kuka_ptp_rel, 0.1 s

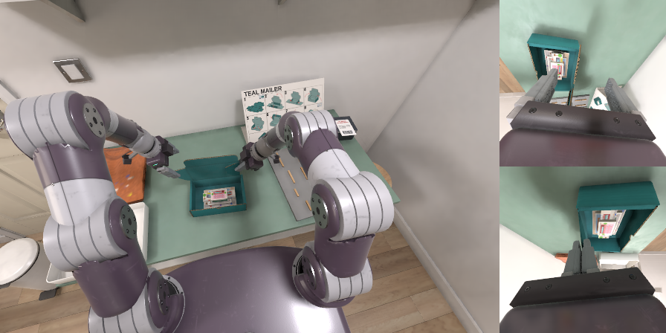R joints -1 23 57 65 61 39 -143, 504 -53 150, 17 56 -81, -98 1 -20, 7. L joints 8 38 1 105 36 32 -129, 512 182 222, 19 -29 -94, 98 0 20, 89. Torso joints 756. Base. Head -10 54. Camera 13 -12 842, 57 -10 -81, -17 -98 0

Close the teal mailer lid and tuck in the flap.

R: PTP_REL {A1 0.00, A2 -0.08, A3 0.04, A4 0.05, A5 0.03, A6 -0.02, A7 -0.03}
R: GRIP(0.0)
L: PTP_REL {A1 -0.25, A2 2.28, A3 -1.01, A4 -3.73, A5 -3.09, A6 1.45, A7 3.39}
L: GRIP(94.0)
